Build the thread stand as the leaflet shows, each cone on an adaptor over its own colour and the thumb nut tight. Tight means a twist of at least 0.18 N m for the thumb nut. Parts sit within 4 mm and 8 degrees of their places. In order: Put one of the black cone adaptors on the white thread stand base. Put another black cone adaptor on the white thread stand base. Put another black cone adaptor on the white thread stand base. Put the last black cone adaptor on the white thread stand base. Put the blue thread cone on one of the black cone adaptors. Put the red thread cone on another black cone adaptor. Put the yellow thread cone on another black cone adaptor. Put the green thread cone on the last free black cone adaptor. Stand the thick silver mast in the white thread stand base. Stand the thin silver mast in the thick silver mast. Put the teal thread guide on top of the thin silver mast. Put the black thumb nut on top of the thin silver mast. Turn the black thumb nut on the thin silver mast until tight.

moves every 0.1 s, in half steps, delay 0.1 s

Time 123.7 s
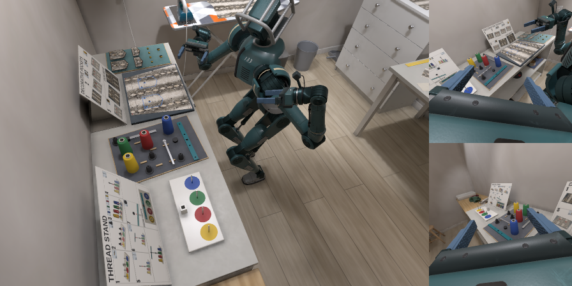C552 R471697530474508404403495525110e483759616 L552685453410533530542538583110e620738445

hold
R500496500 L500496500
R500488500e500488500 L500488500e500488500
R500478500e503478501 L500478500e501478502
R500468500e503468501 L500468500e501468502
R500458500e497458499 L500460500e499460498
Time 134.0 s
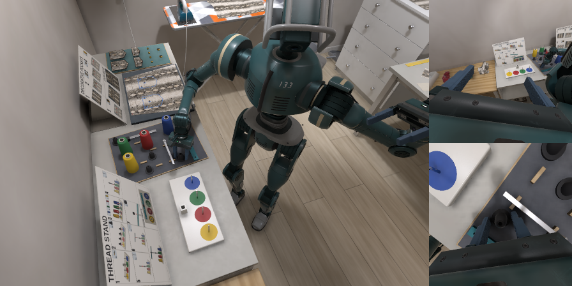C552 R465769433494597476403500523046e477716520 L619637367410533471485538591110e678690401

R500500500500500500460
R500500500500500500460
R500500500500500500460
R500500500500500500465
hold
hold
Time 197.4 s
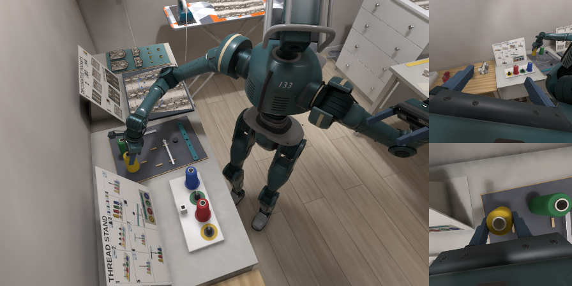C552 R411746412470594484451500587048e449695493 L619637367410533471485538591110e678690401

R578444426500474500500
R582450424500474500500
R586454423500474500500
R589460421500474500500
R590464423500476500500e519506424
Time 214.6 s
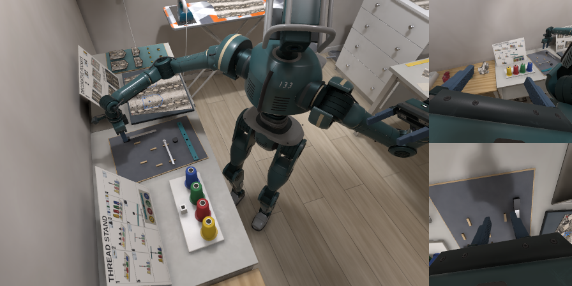C552 R393752452504600503452499588042e446686499 L619637367410533471485538591110e678691401

R485520532502508495500
R494510513
hold
hold
hold
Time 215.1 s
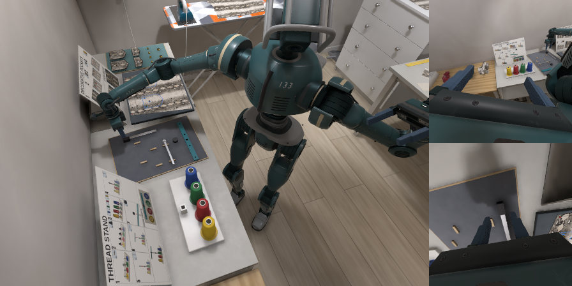C552 R390756458507600504456500590042e446687498 L619637367410533471485538591110e678690401

R498510501
R499524503
R501542502
R503554501499500503500
R503552501
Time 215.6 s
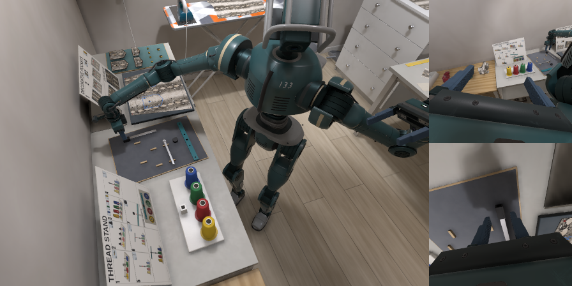C552 R390764459507600503456500590042e447690496 L619637367410533471485538591110e678690401

R503544501
R503530501
R500516500
R499506498
hold
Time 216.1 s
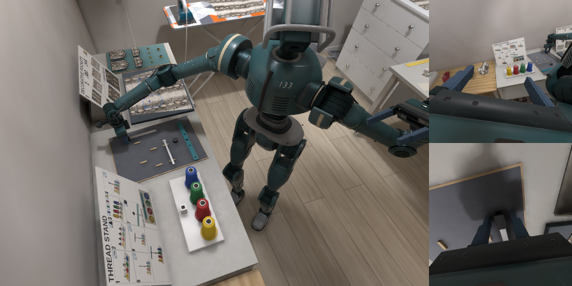C552 R391771459506600503456500590042e448692494 L619637367410533471485538591110e678690401

hold
R499500503500502500460
R499500503500502500460
R500500500500500500460
R500500500500500500468
hold
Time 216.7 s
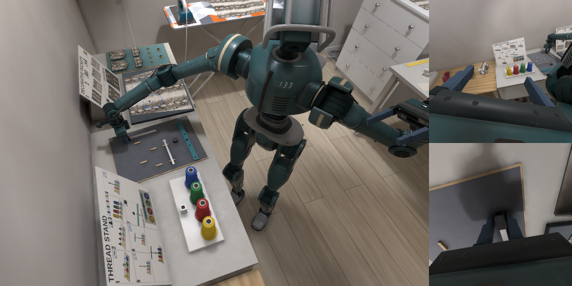C552 R391771459506600503457500590024e448693494 L619637367410533471485538591110e678690401

hold
hold
hold
R501490497
R502476495500498500500
R505452481494492502500
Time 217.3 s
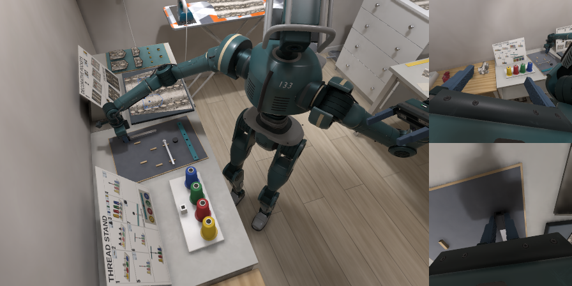C552 R391769458506600503456500590019e448692495 L619637367410533471485538591110e678690401

R510432461488486507500
R519424441481480512500
R528424418474472515500
R537432404470466516500e504494526
R543442397468466517500
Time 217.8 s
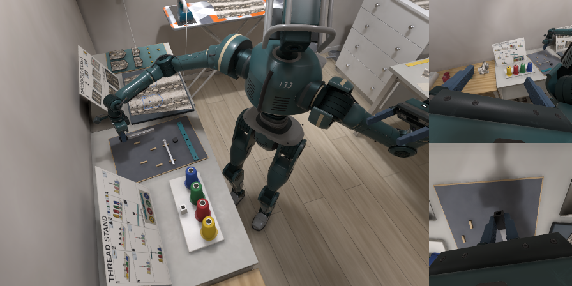C552 R397750439495598483437510577019e448687505 L619637367410533471485538591110e678691401

R549450397465466516500
R556452396465466516500
R563456398465466516500
R567458398465466514500
R573460402464466512500
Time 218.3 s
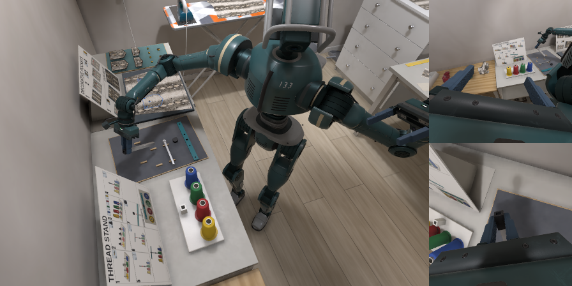C552 R411738413491588453416518551019e448688507 L619637367410533471485538591110e678690401

R576460405462466513500
R582462409462468513500
R586464414462468513500
R590466419461468511500
R595468424461468509500
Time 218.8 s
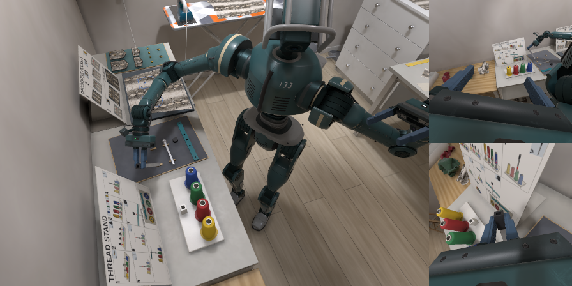C552 R433727388501564424403518514019e450694503 L619637367410533471485538591110e678690401

R597468429460468507500
R599470435462470507500
R599472441459470505500
R598474448458470504500
R589478458460472503500
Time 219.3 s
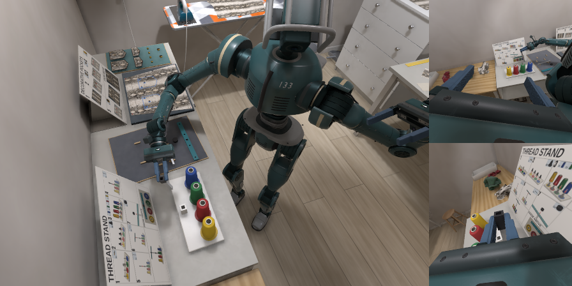C552 R460719369522532408403510480019e456706495 L619637367410533471485538591110e678690401

R575482468463476504500
R554490479473484502500
R532496489483490500500
R516498496492494501500
hold
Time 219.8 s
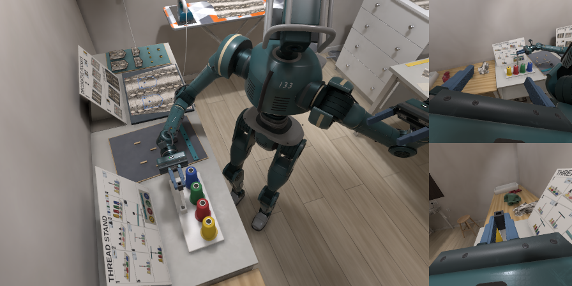C552 R476716362537508407407502463019e467718487 L619637367410533471485538591110e678690401

hold
hold
R496504500
R491510499
R491518499
R495522498501500502500
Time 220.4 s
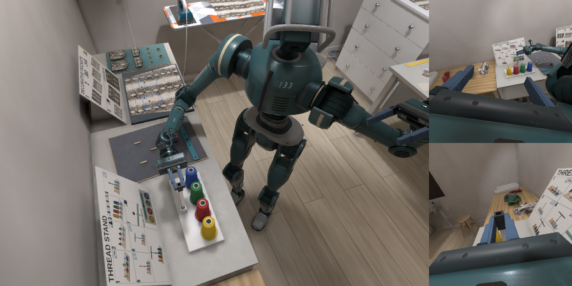C552 R475718362537508408407501463019e469720486 L619637367410533471485538591110e678690401

R497522499
R500518500
R500512500
R500508500
hold
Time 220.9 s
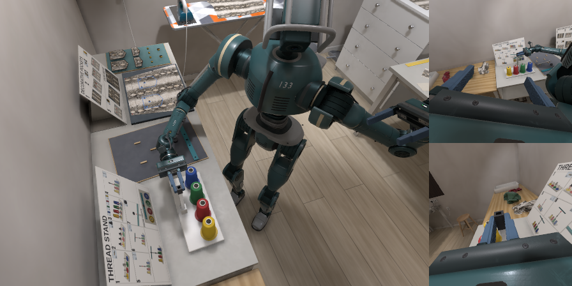C552 R474722362537509408407501463019e470721485 L619637367410533471485538591110e678690401

hold
hold
R498504501
R498514501
R497524499499502503500
R499530498
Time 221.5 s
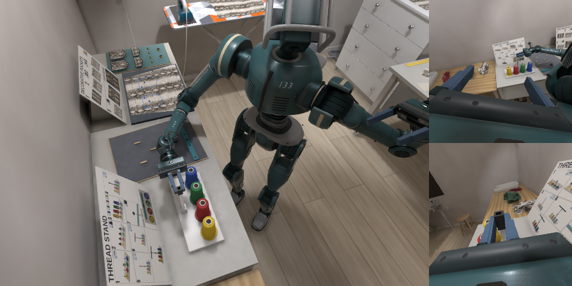C552 R474724362537509408407501463019e471722485 L619637367410533471485538591110e678690401

R499526498
R498520501
R498514501
R497510499
hold
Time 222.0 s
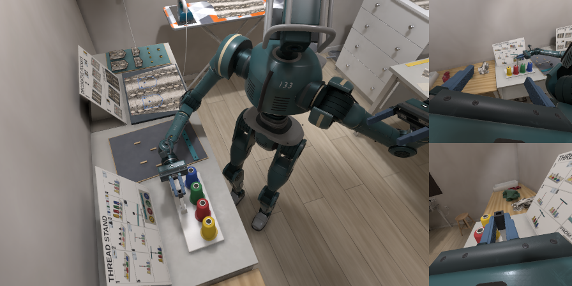C552 R474730362537509407407500463019e474724485 L619637367410533471485538591110e678690401

hold
hold
R499500498498500501516
hold
R500500500
hold
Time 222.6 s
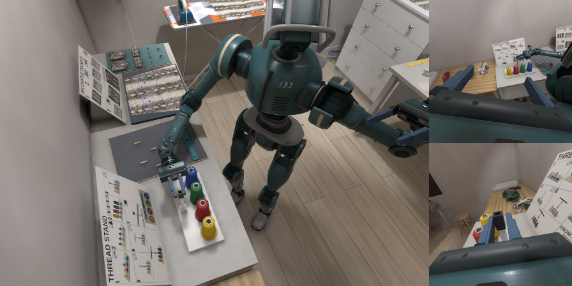C552 R474731362537508407407501463029e475724484 L619637367410533471485538591110e678690401

hold
hold
hold
hold
R497498510
